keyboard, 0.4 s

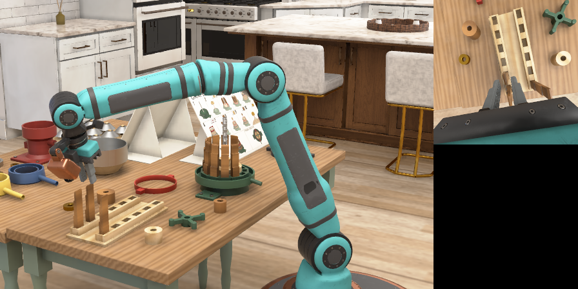R -365 635 1850, 16 94 29, 88 0 -47, 23. Camera 798, 0 28 96, 100 0 0

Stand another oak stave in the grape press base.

> d1 w1
